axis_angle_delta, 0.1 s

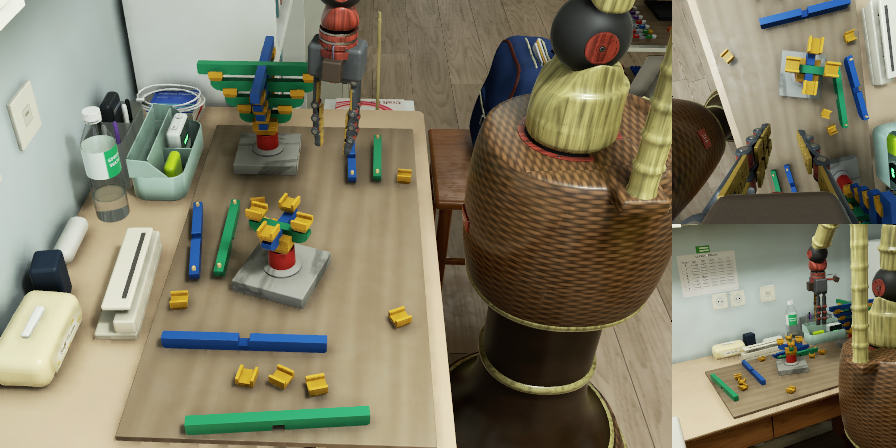R 454 -4 256, 4 0 -100, 96 -26 4, 41. Camera 493 1158 955, -3 -79 -61, -100 4 0

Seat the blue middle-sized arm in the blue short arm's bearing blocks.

position: -2.3 -5.3 0.8; rotation: -0.18 -0.15 0.97 3.1
